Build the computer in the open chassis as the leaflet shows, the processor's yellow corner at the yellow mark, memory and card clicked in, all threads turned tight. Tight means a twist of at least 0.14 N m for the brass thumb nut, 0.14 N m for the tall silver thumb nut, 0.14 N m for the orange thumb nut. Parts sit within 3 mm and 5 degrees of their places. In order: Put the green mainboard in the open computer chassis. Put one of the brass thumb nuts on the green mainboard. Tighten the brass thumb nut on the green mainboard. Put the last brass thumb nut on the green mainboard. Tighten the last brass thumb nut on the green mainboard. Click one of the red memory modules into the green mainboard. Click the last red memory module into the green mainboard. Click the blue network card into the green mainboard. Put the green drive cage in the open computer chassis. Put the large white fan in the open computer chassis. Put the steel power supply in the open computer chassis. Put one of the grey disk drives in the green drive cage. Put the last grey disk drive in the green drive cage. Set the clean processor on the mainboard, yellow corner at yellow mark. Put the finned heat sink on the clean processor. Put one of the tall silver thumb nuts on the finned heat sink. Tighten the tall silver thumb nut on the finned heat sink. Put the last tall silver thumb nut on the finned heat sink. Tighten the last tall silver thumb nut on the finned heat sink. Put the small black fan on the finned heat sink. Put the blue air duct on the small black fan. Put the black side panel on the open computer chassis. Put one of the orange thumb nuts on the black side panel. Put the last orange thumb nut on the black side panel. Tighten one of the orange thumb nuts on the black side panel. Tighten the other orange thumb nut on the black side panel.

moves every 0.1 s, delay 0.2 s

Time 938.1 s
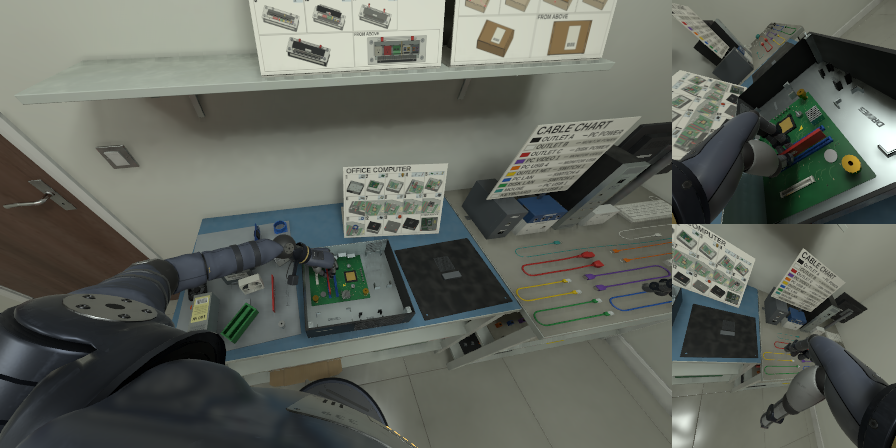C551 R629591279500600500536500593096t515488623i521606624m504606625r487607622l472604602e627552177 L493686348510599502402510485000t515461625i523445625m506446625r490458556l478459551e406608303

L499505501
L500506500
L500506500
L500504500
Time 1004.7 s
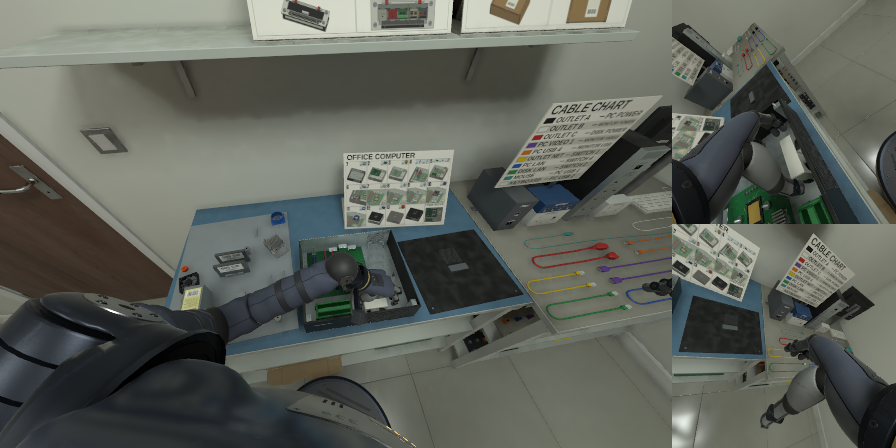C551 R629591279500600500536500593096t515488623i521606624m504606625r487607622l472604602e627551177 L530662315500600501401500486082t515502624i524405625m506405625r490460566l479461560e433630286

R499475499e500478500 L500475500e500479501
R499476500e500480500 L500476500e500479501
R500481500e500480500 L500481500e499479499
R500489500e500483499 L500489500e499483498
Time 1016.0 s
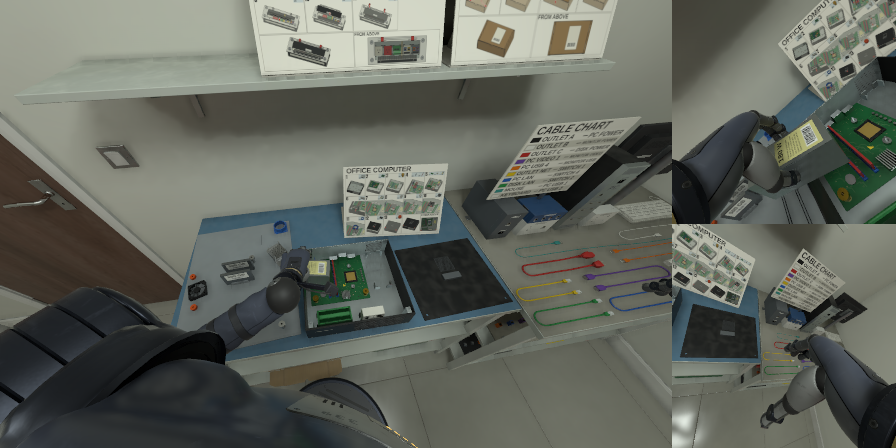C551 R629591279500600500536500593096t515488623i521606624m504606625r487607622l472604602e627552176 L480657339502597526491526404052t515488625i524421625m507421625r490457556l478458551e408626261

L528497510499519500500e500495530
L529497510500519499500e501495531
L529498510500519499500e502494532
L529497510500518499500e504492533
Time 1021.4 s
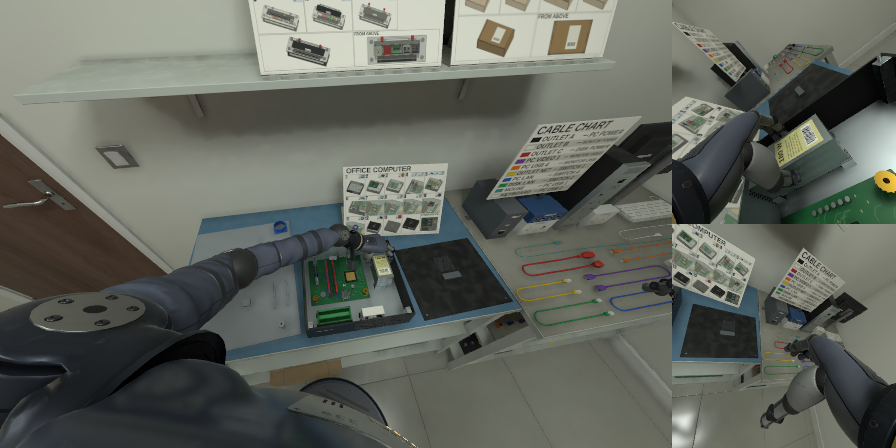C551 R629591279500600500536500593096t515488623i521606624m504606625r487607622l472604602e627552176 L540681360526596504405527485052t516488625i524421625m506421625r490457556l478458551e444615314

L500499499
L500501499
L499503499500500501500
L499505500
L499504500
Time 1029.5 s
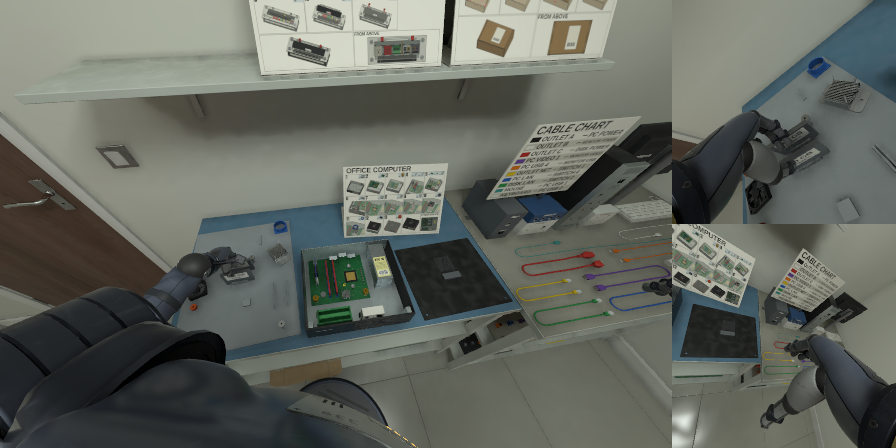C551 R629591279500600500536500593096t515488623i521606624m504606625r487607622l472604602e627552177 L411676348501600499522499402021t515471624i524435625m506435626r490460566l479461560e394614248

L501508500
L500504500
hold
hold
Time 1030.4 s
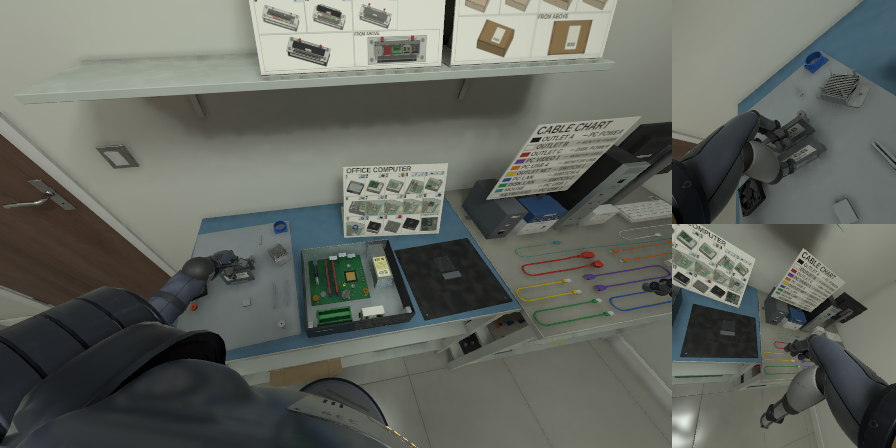C551 R629591279500600500536500593096t515488623i521606624m504606625r487607622l472604602e627552177 L411680348501600499522499402014t515467624i524438625m506439626r490460566l479461560e395616248

Lt500500499i500501500m500501500
Lt501488496i499505498m500506497r500500499l500500499
Lt503475489i497511495m499512493r500500497l501500497
Lt505464482i497517493m499518490
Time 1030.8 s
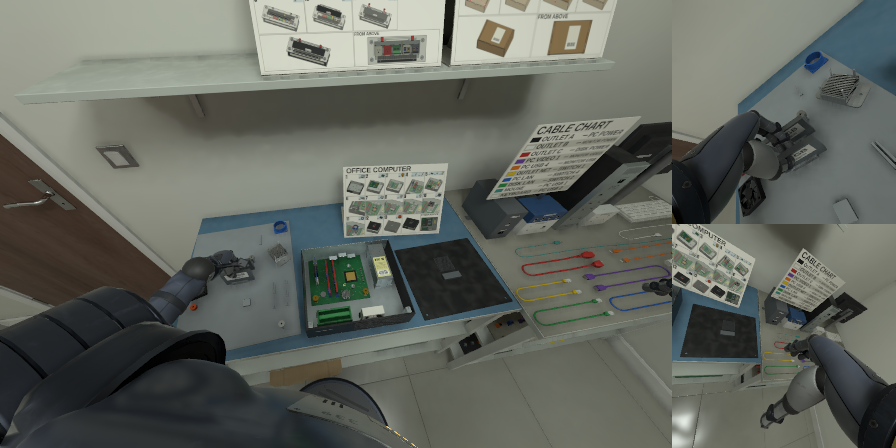C551 R629591279500600500536500593096t515488623i521606624m504606625r487607622l472604602e627552177 L411680348501600499522499402007t515464624i524442625m506442625r490460566l478461560e395616248

Lt505465481i497518492m499518490r500500497l501499497
Lm500519489r500500497l501500497
Li496516492m504517490l500500498
Lt504468483i495515493m502516491r500500497l500500498
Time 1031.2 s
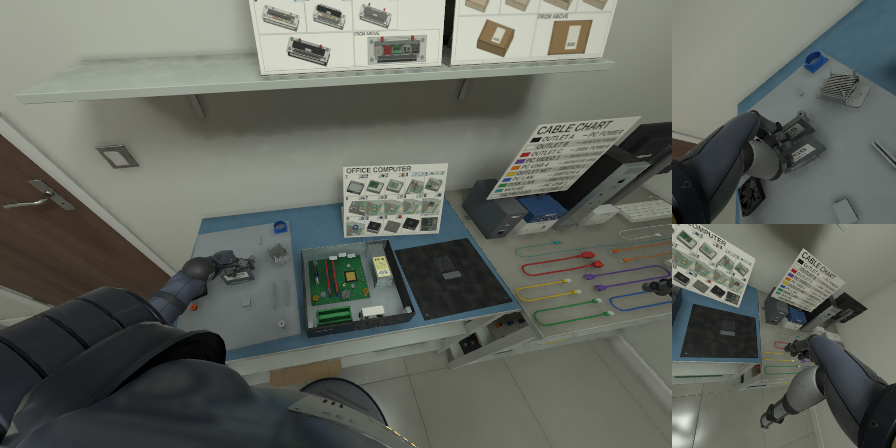C551 R629591279500600500536500593096t515488623i521606624m504606625r487607622l472604602e627552177 L411680348501600499522499402003t515462623i525444624m503444625r490460562l479460556e395616248

L500498500t502472486i496513494m500514492l500500498
L500496500t503475489i497512495m503514493r500499497l500499498
L501491500t503476489m503513493l500499498
L503484501t502477490i498512495m500512494r500499498
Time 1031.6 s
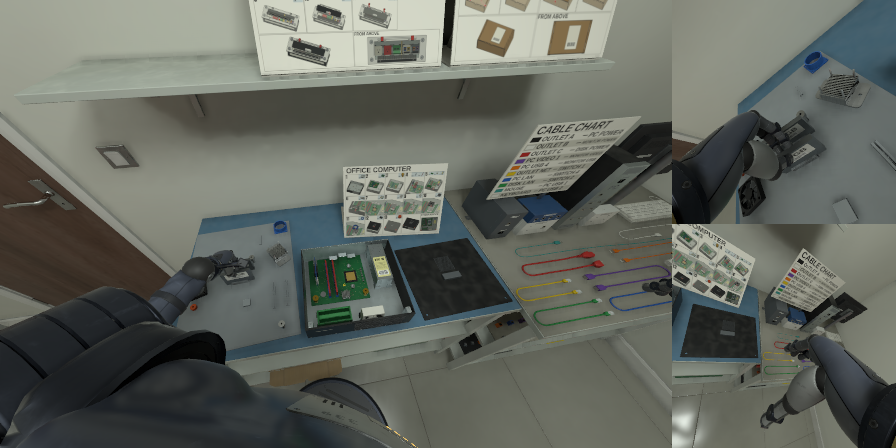C551 R629591279500600500536500593096t515488623i521606624m504606625r487607622l472604602e627552177 L411680348501600499522499402004t515462623i523443624m506443625r490460559l479460553e395615248

L509478505t501479491i499511496m499511495r500499499l500499499
L518475509t501480492i499510496l500499499
L528475513r499499499
L537477516500501500500t500481492m498510495r499499499l500499499
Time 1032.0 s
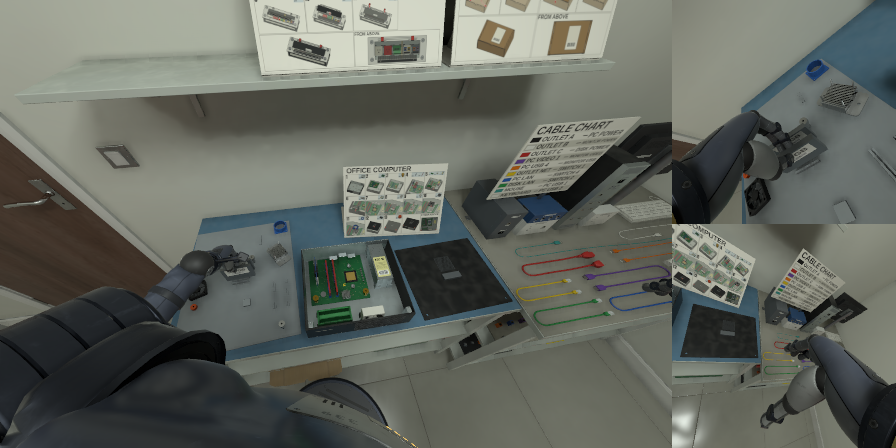C551 R629591279500600500536500593096t515488623i521606624m504606625r487607622l472604602e627552177 L415671350501600499522499402004t516462623i524443625m507443625r490459557l478459552e395615250

L544479517i498509497
L547480514500501500500r500499499
L548481510t501478491i498511496m500512494
L549482506500501500500e522513527
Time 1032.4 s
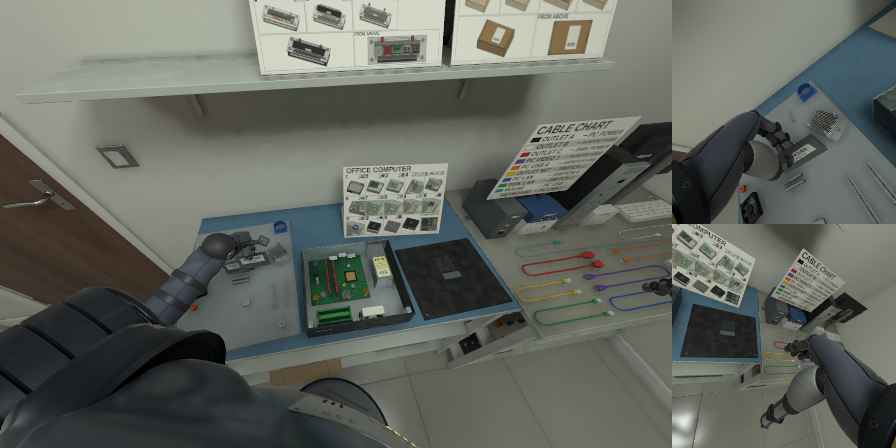C551 R629591279500600500536500593096t515488623i521606624m504606625r487607622l472604602e627552177 L433662356500600499521499402004t515462623i524443625m505443625r490458556l478458551e401621261

L550483502e524512525
L550486497500501500500i498510496
L550490492t501480492m498511495
L550495487500501500500i498509496
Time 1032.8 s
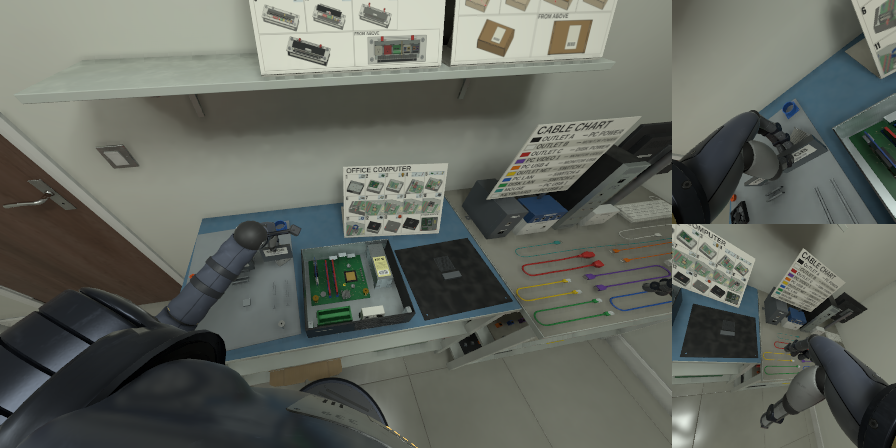C551 R629591279500600500536500593096t515488623i521606624m504606625r487607622l472604602e627552177 L455655357500600500520500402004t515462624i524443625m507443625r490457556l478458551e412627271

L549498481t501481492m499510495
L546499476500501499500
L543501471500502499500
L539504467t501479491m499511494e521507489
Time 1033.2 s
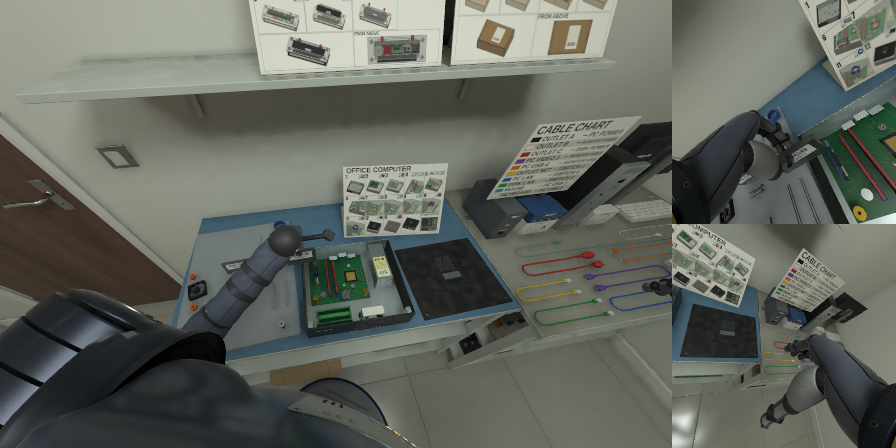C551 R629591279500600500536500593096t515488623i521606624m504606625r487607622l472604602e627552177 L476654350500600500518500402004t515462624i524443624m507443625r490457556l478458551e425632272

L534509463499501500500e516506484
L529514461e513505478
L524519459500501500500t501478491i498510496e508504473
L520521457500501500500m498512494e502502470
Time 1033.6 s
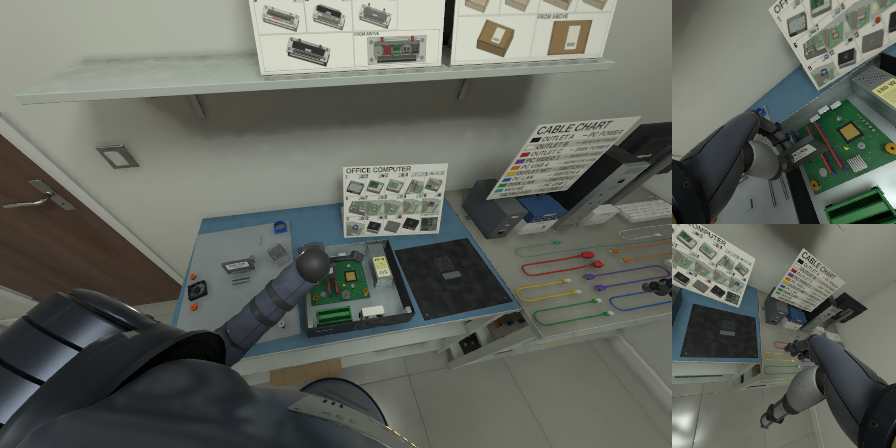C551 R629591279500600500536500593096t515488623i521606624m504606625r487607622l472604602e627552177 L491657334500600499517499401004t515462623i524443624m507443625r490457556l478458551e433635265

L514521458e499500471
L510519463
L506515471500501500500
L503510480
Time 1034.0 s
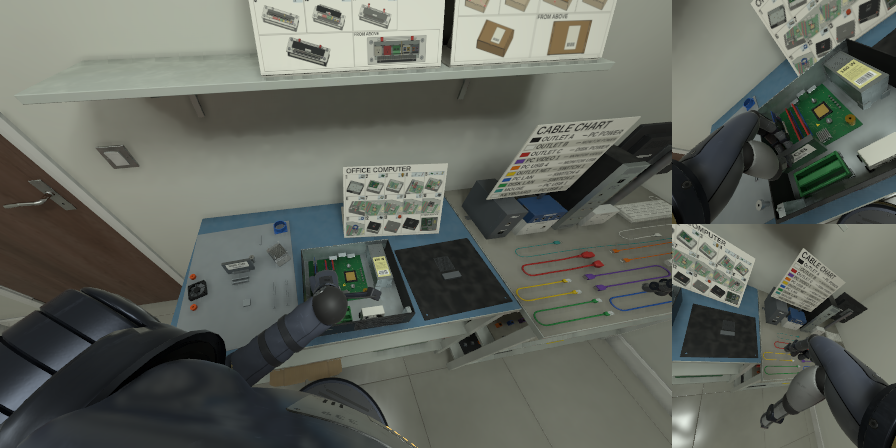C551 R629591279500600500536500593096t515488623i521606624m504606625r487607622l472604602e627552177 L498666317500600500516500401004t515462623i524443624m505443625r490457556l478458551e433635253

L501506489t502477490i498511496
hold
hold
hold
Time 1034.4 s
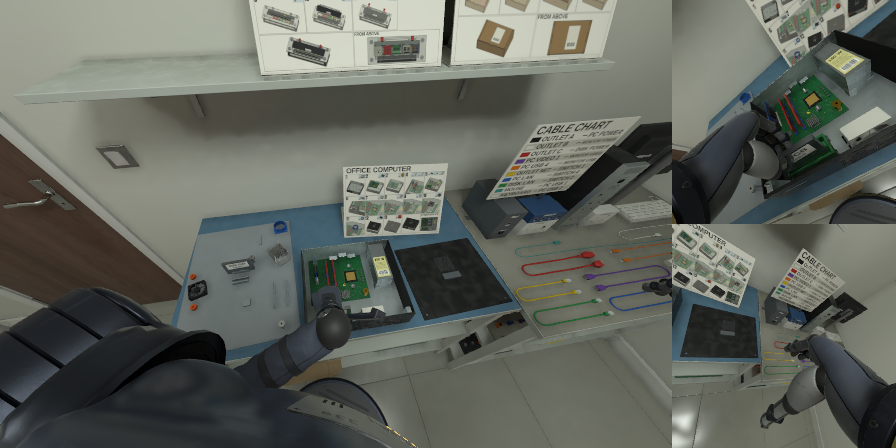C551 R629591279500600500536500593096t515488623i521606624m504606625r487607622l472604602e627552177 L499669311500600500515500401004t515462623i524443625m505443625r490457556l478458551e432635249

hold
Lt501478491
hold
hold
L502501499501500502500t501479492i498510496e501501506
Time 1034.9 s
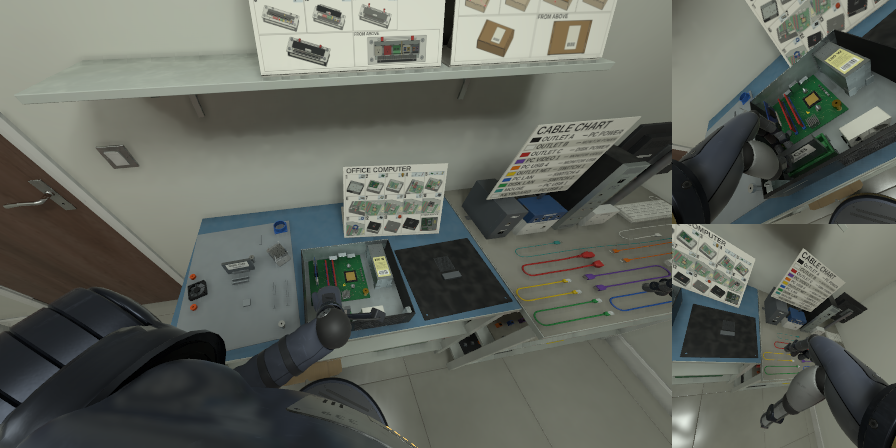C551 R629591279500600500536500593096t515488623i521606624m504606625r487607622l472604602e627552177 L499669311500600500515500401004t515462624i524443625m505443625r490457556l478458551e432635249

L503501499502500505500e503502511
L504501499502500506500t501480492m500511495e505502512
L504502499502500506500e505502510
L502504500t501482492i498509496m501510495e503501506
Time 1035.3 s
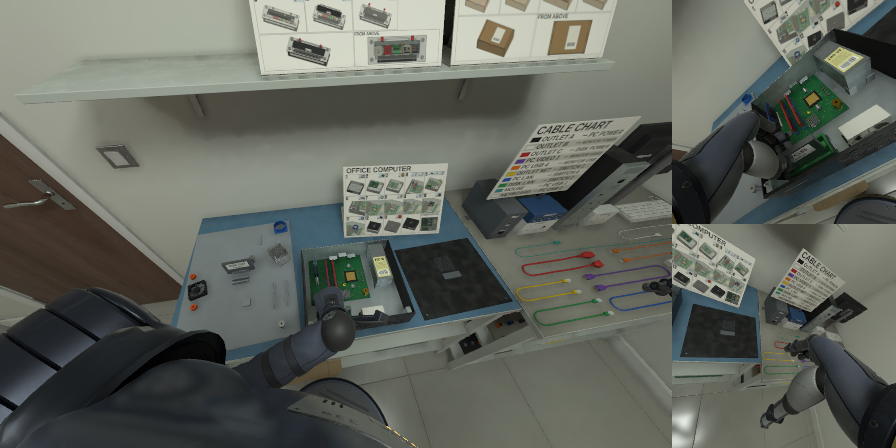C551 R629591279500600500536500593096t515488623i521606624m504606625r487607622l472604602e627552177 L500670311494600502515503401004t515462624i523443625m505443625r490457556l478458551e433635252

L501505500t501482493
L501504500t500483493
L501502500t501481492
L502500500t501479491i499510496
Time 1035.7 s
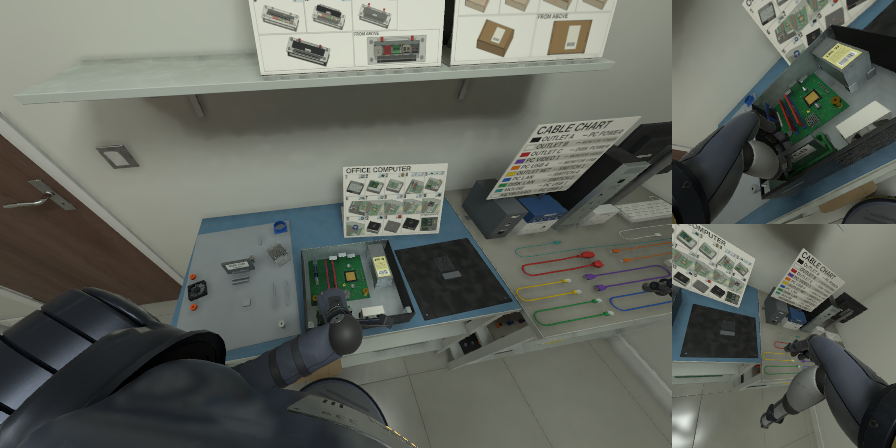C551 R629591279500600500536500593096t515488623i521606624m504606625r487607622l472604602e627552177 L500672311491600503515504401005t515462624i523443624m507443625r490457556l478458551e434636254

L502500500m498511494
L501500500500500499500t501478491
L500501500501500497500
L498502500501500496500t502478490m499512494
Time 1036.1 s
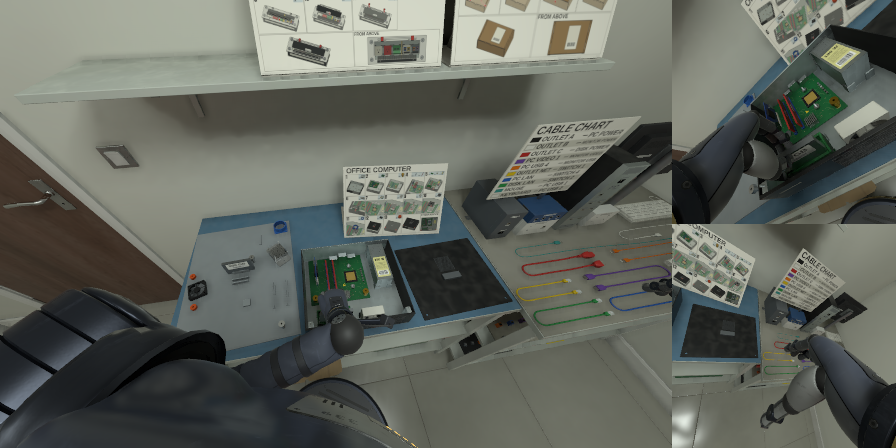C551 R629591279500600500536500593096t515488623i521606624m504606625r487607622l472604602e627552177 L501672311492600503515504401004t514462624i523443624m506443625r490457556l478458551e434636253

L497502500501500496500
L497503499500500496500
L497503499e496498492
L497503500500500499500t502475489i498512495m500513494e498499492
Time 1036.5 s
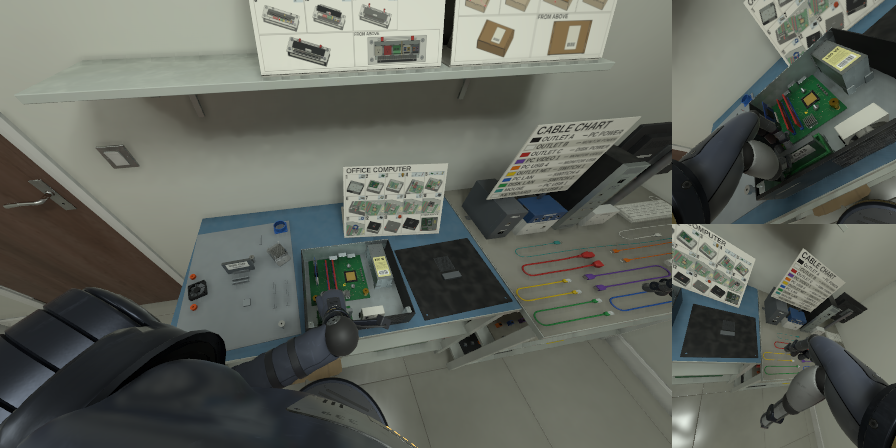C551 R629591279500600500536500593096t515488623i521606624m504606625r487607622l472604602e627552177 L501673311498600504515504401004t514462623i523443624m505443625r490457556l478458551e431635252

L498503500501500499500
Lm500513493
hold
Lt502476490m500512494
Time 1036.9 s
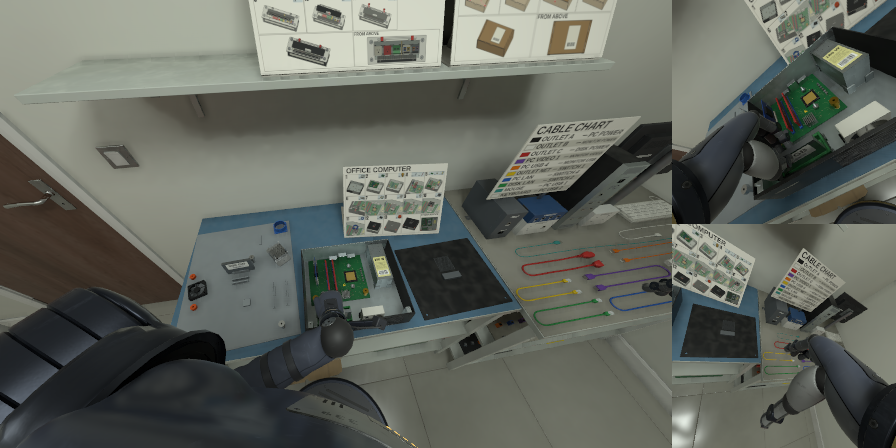C551 R629591279500600500536500593096t515488623i521606624m504606625r487607622l472604602e627552177 L500674311499600504515505401004t514462623i524444624m505443625r490457556l478458551e430635250

hold
Lt502477490i497511495
hold
Lt502479491i498510496m500511494
hold
L500500500t502478491
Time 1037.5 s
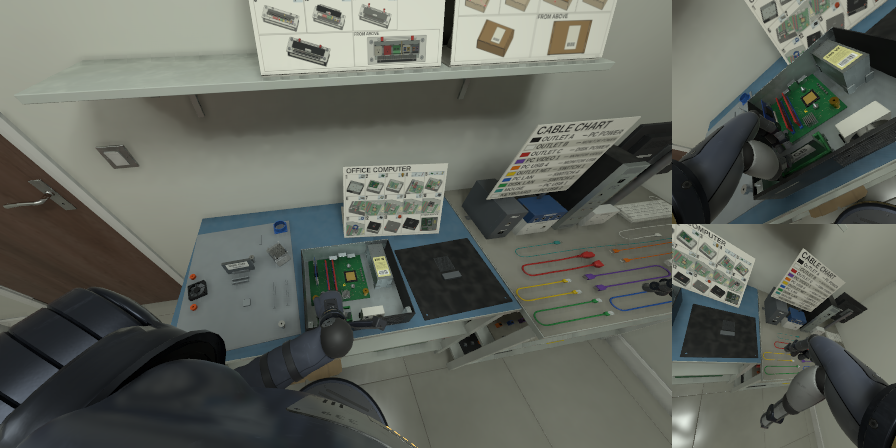C551 R629591279500600500536500593096t515488623i521606624m504606625r487607622l472604602e627552177 L500674311499600504515505401004t514462623i523443624m506443625r490457556l478458551e430635250

L500501500t501478491
L500503500
L500506500
L499508500t501480492m498510495
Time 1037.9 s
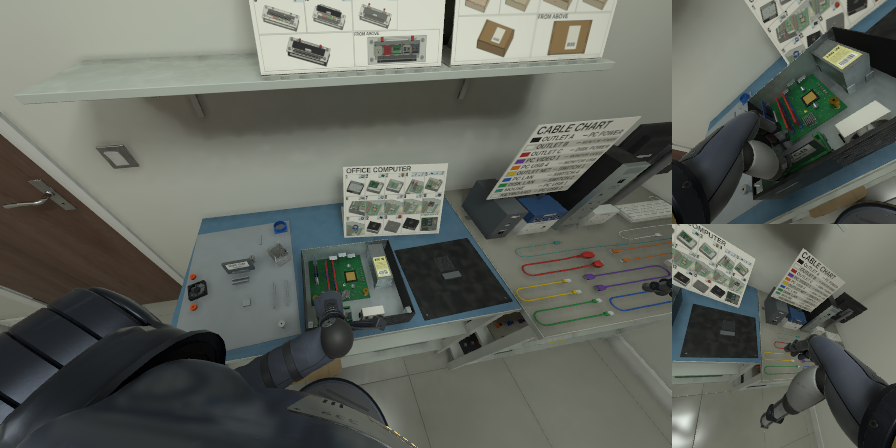C551 R629591279500600500536500593096t515488623i521606624m504606625r487607622l472604602e627552177 L500675311499600504515505401004t515462624i524443624m507443625r490457556l478458551e430635250

L499509499500499500500
L500509499
L500507500
L500504500500500501500t502478491m500511495
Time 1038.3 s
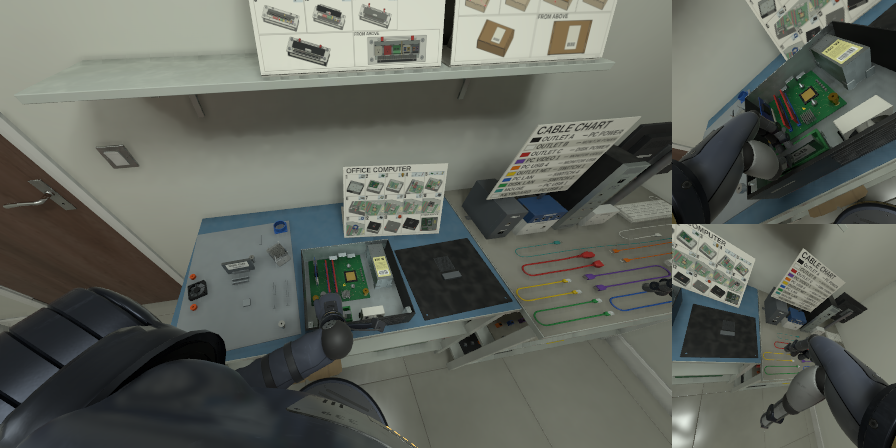C551 R629591279500600500536500593096t515488623i521606624m504606625r487607622l472604602e627552177 L500679311499600504516505401004t515462624i524443624m506443625r490457556l478458551e430635249

L500502500
hold
hold
hold
hold
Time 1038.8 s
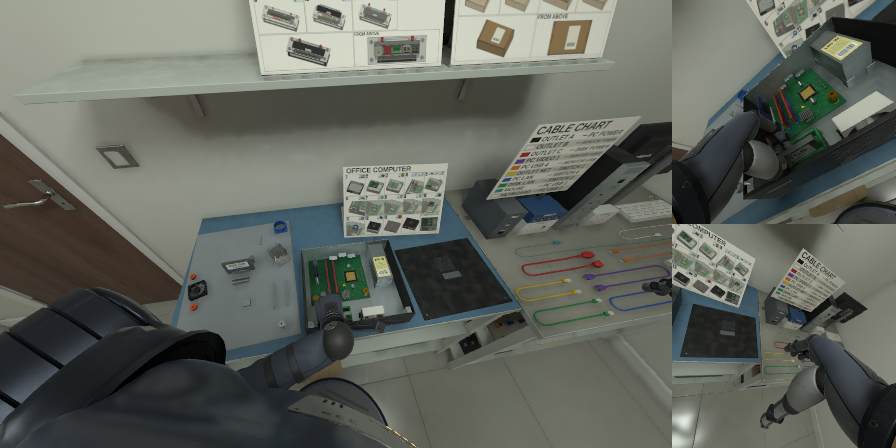C551 R629591279500600500536500593096t515488623i521606624m504606625r487607622l472604602e627552177 L500680311498600505516505401004t515462623i524443624m507443625r490457556l478458551e431635249

L500500501t501489496i499505498m499506497
L500500502t501500500i500501500m500501500
L500498502t500501500i500498500m500499500
L500496501t500502500i500497500m500497500
L500493501t500502500i500497500m500497500
L499490500
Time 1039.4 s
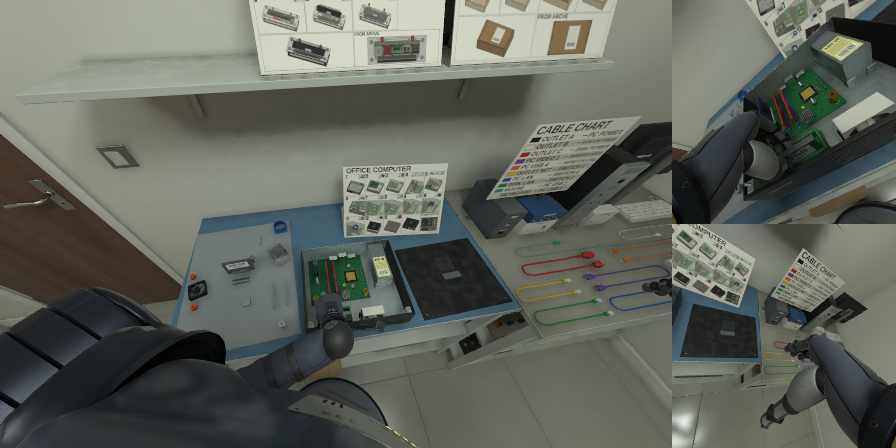C551 R629591279500600500536500593096t515488623i521606624m504606625r487607622l472604602e627552177 L499679311498600504516505401008t515465624i524442625m507442625r490457556l478458551e431635250

L499490500i500501500
L500492500t500502500i500499500m500498500r500501502l500501501
Lr500502506l501502505
L500499500i500498501r500501504l500502504
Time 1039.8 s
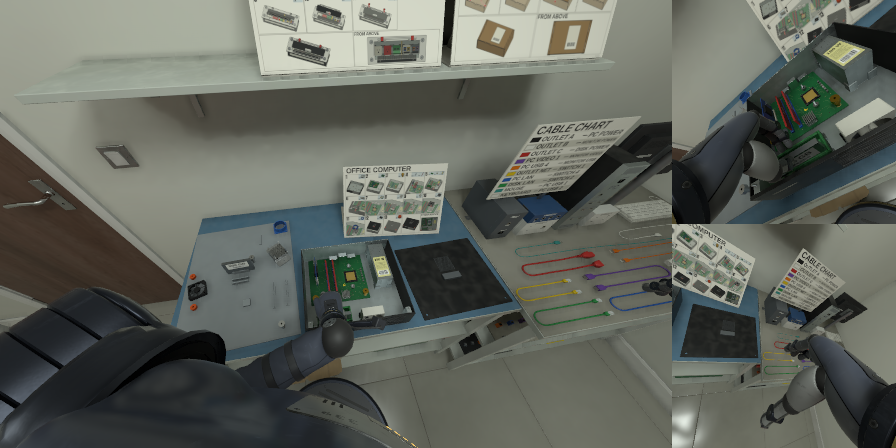C551 R629591279500600500536500593096t515488623i521606624m504606625r487607622l472604602e627552177 L499676311498600504516505401012t515466624i524440625m507439625r490457556l478458551e431635250

Lr500501507l501502506
hold
Lt500503501i500497500m500497500r500501505l501501504
L500498500r500500502
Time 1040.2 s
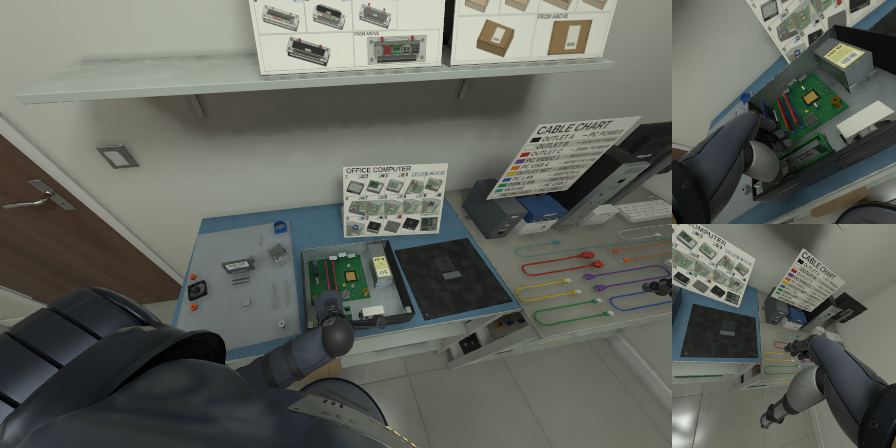C551 R629591279500600500536500593096t515488623i521606624m504606625r487607622l472604602e627552177 L499675311498600504516505401015t515468624i524438626m507438625r490459563l478461557e431635250

L499495500t500503500
L496490502
L490488505
L480488510499499500500e484496507
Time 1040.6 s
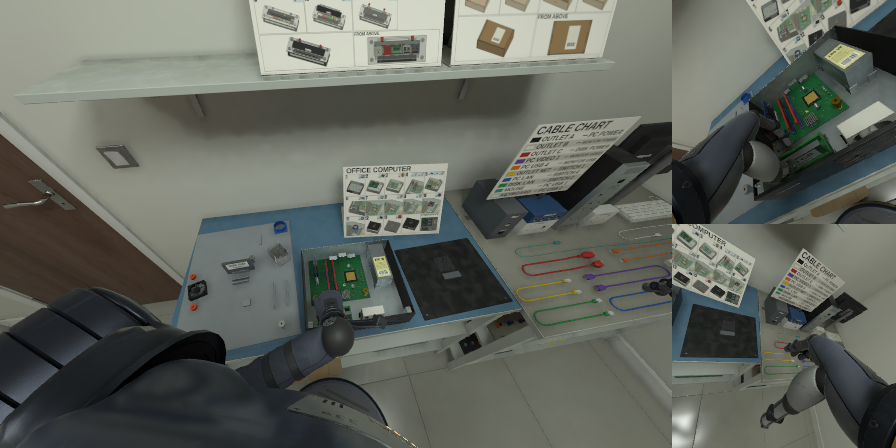C551 R629591279500600500536500593096t515488623i521606624m504606625r487607622l472604602e627552177 L499673311498600504516505401021t515471624i524435625m507435625r490460566l479461559e431635250

L470489515e476493509
L462493521e468490509
L456498524e463487508
L453500524499499499500e461483508
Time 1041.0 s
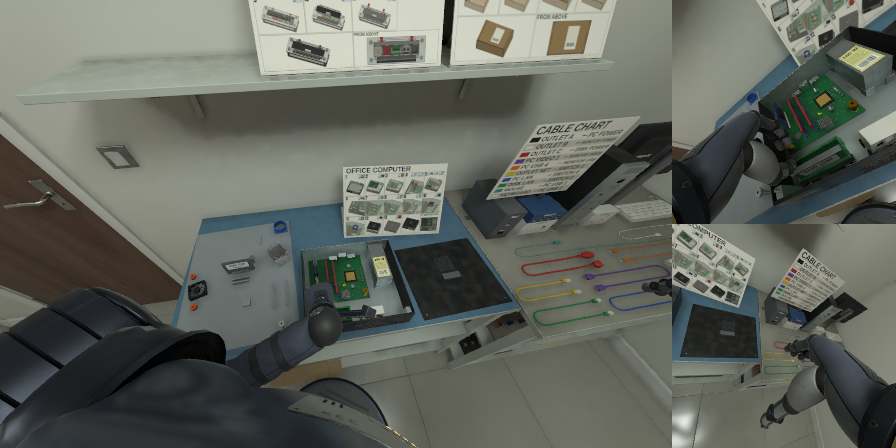C551 R629591279500600500536500593096t515488623i521606624m504606625r487607622l472604602e627552177 L489669317498600504517504402021t515471624i524435625m507435625r490460566l479461559e421632253

L452500524e461480508
L452501525e463478508
L453501525500499500500e465477508
L453502525499499500500e467475508
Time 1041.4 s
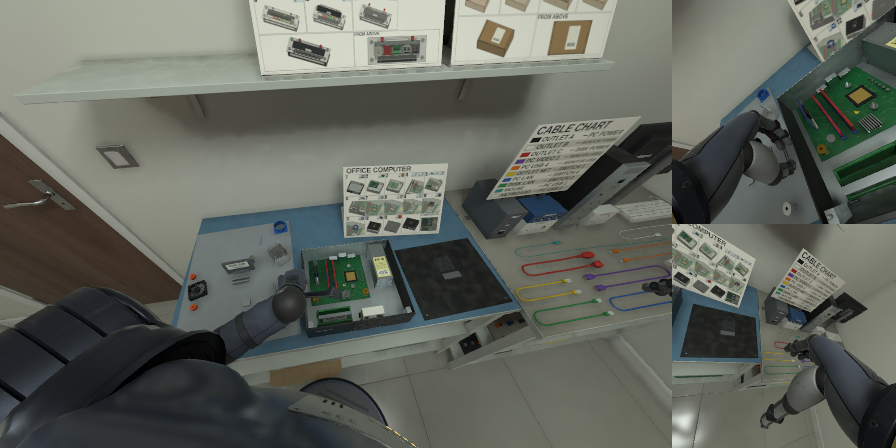C551 R629591279500600500536500593096t515488623i521606624m504606625r487607622l472604602e627552177 L469668327499600503518503402021t515471624i524435625m507435625r490460566l479461559e404623256

L452502525499499500500e470474507
L452502525e472473507
L453502525500499500500e475474507
L453502525e478474508
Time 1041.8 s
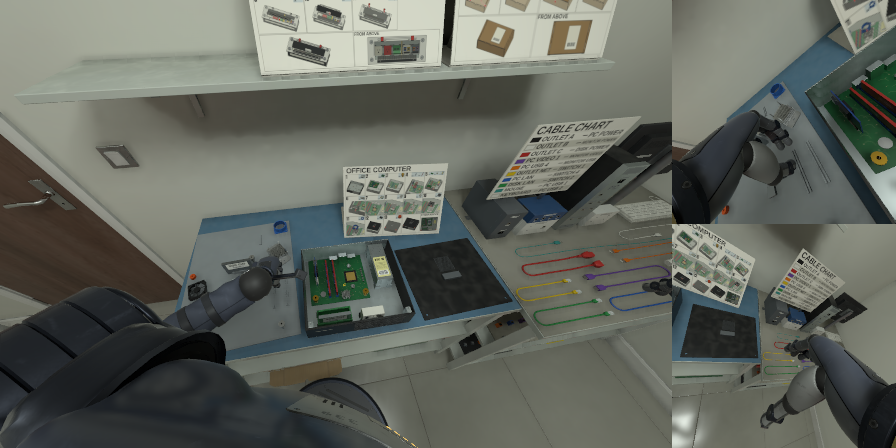C551 R629591279500600500536500593096t515488623i521606624m504606625r487607622l472604602e627552177 L448669338499600501519501402021t515471624i524435625m507435625r490460566l479461559e391612260

L453503524499499499500
L453504524
L454504524500499500500
L459505521
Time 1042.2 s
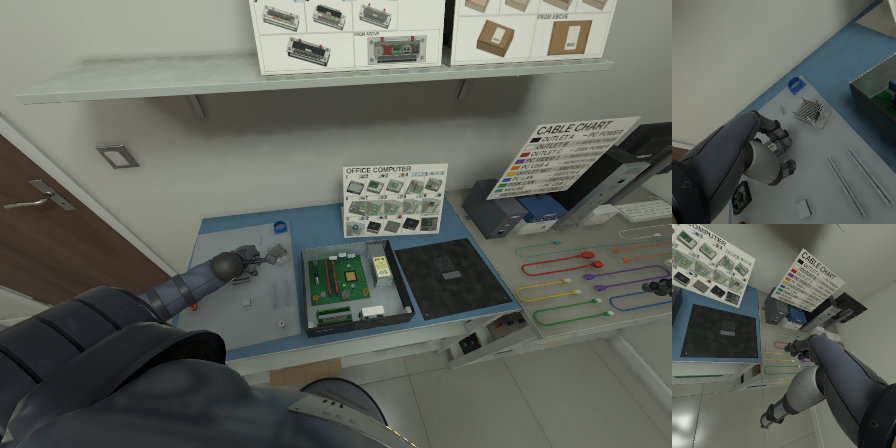C551 R629591279500600500536500593096t515488623i521606624m504606625r487607622l472604602e627552177 L428671348500600500520500402021t515471624i524435625m507435625r490460566l479461559e382601263

L466507518500499500500
L476507512
L486505508e497494506
L493502503e498496505
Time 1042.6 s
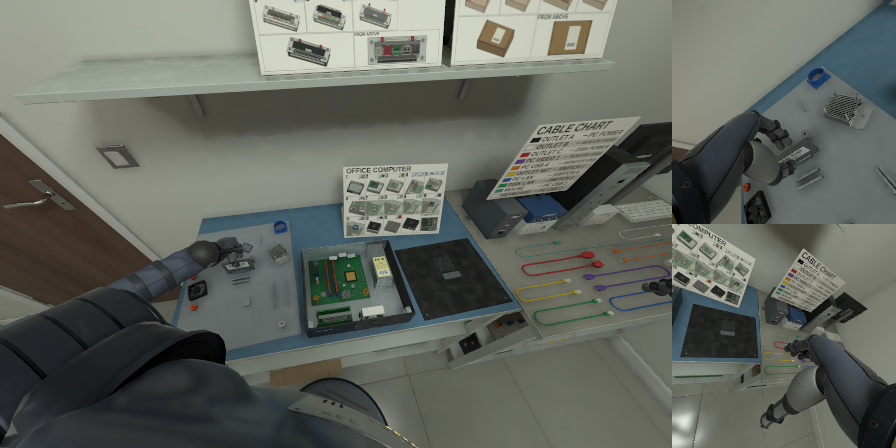C551 R629591279500600500536500593096t515488623i521606624m504606625r487607622l472604602e627552177 L411673357501600500522500402021t515471624i524435625m507435625r490460566l479461559e380597267

L498500501e500499501
hold
hold
hold
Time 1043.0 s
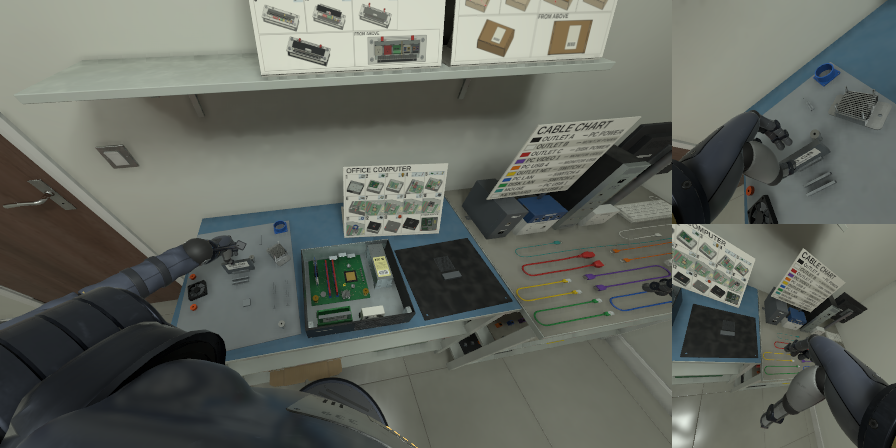C551 R629591279500600500536500593096t515488623i521606624m504606625r487607622l472604602e627552177 L408674359501600500522500402021t515471624i524435625m507435625r490460566l479461559e379596268

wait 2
L500503500
L500506499
L500510499
L501513500
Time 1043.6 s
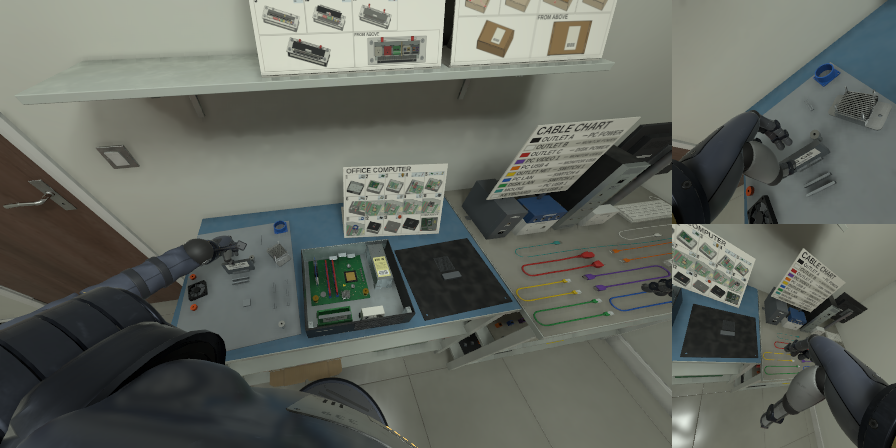C551 R629591279500600500536500593096t515488623i521606624m504606625r487607622l472604602e627552177 L408675359500600500522500402021t515471624i524435625m507435625r490460566l479461559e380597268

L501512500
L500508500
hold
L500501500
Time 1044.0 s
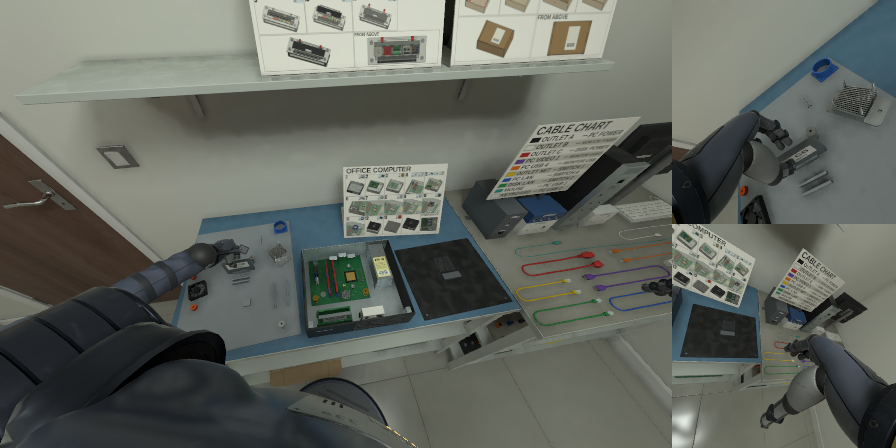C551 R629591279500600500536500593096t515488623i521606624m504606625r487607622l472604602e627552177 L409680358500600500522500402021t515471624i524435625m507435625r490460566l479461559e382600267

hold
hold
Lt500496500i500505500m500505500
Lt500495500
Li500506500m500506500
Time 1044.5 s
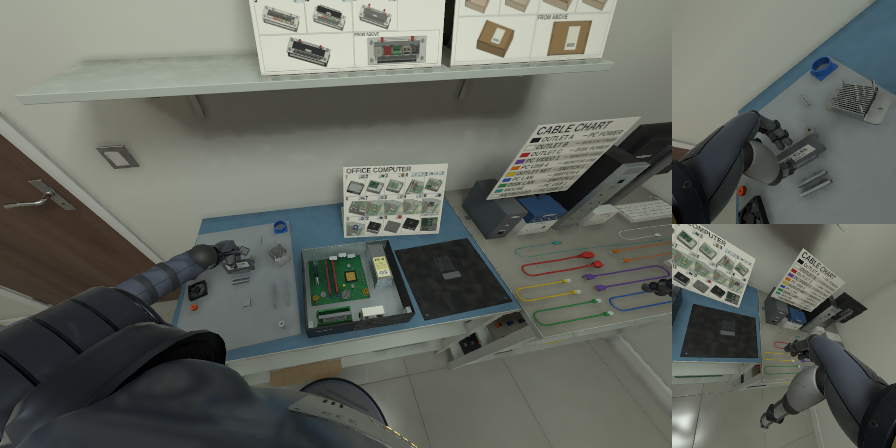C551 R629591279500600500536500593096t515488623i521606624m504606625r487607622l472604602e627552177 L409681358500600500522500402020t515471624i524436626m507436625r490460566l479461559e382600267

Lt500496500i500505500m500505500
Lt500497500
Lt500496501
Lt501488496i498507497m499506497r500500499l500499499
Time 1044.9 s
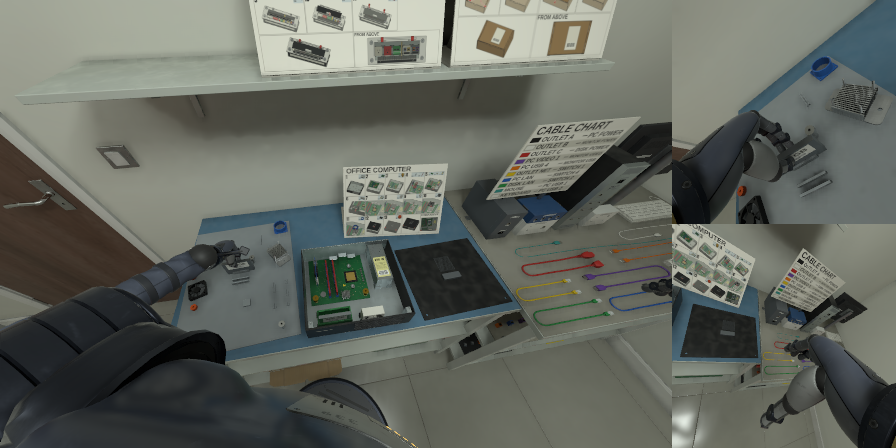C551 R629591279500600500536500593096t515488623i521606624m504606625r487607622l472604602e627552177 L409681358500600500522500402008t515466624i524443626m507442626r490460566l479461559e382600267

Lt503475489i497513494m499512493r500500497l500500498
Li497513494m499512493l501500497
Lt503482492i498510496m499509495r500500497l501499497
L500499500r500500497l501499497
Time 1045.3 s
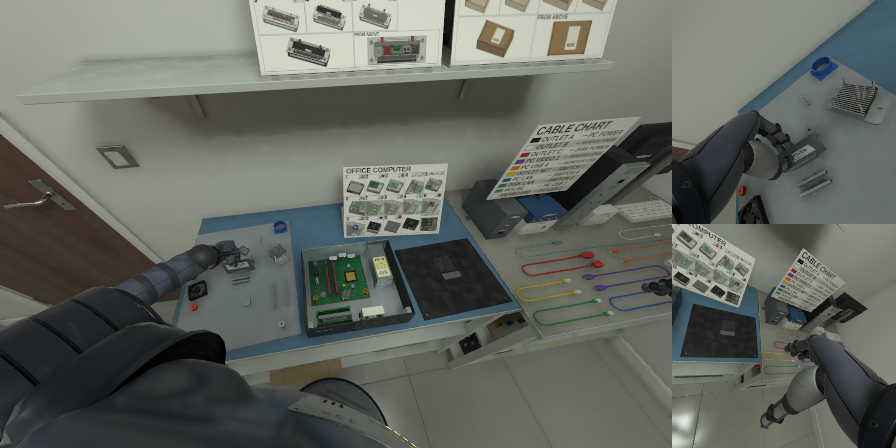C551 R629591279500600500536500593096t515488623i521606624m504606625r487607622l472604602e627552177 L409681358500600500522500402004t515463624i523444625m507444624r490460563l479461557e382600267

Lt503481492m499509496
Lt503478491i498511496m499510496r500500497l500500498
L500497500t503476490i498512495m499511495l500500498
L500494500i498513495m499512495r500499497l500500498
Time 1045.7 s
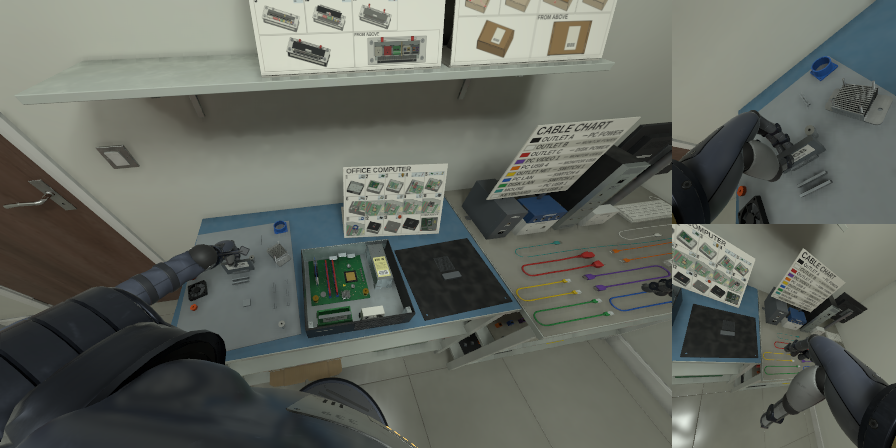C551 R629591279500600500536500593096t515488623i521606624m504606625r487607622l472604602e627552177 L409681358500600500522500402005t515463623i523444625m507444625r490460560l479460554e382600267

L502488499t503477490l500499498
L506481497t503478491i498511496m499510495r500499498
L514476493t502480492i498510496r500499498
L523475489t502482494i498509497m499508496l500499499
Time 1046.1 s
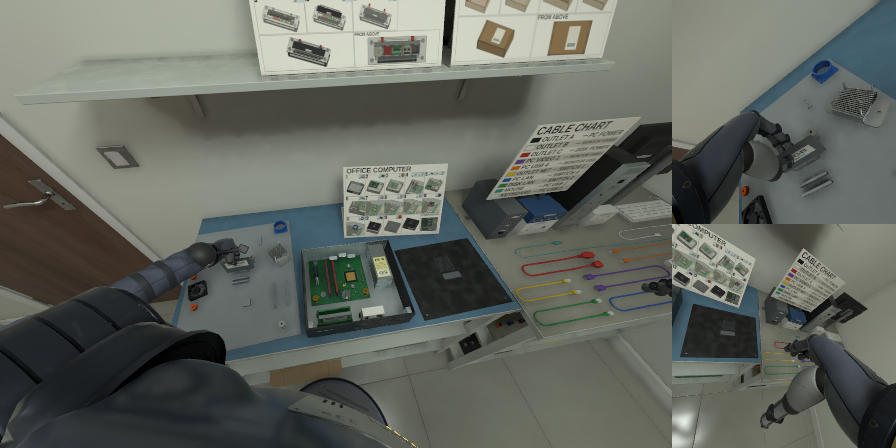C551 R629591279500600500536500593096t515488623i521606624m504606625r487607622l472604602e627552177 L410676358500600500522500402004t515464624i524445625m507444625r490459557l479459552e380598267

L533477484499501500500t502484494i499508497r499499499e499499498
L540480481t502485495m499507497r499498499e502505499
L544483479500501500500t501487495i499507497m499506497e507511499
L546484479500501500500t501488496i498506498r500499500
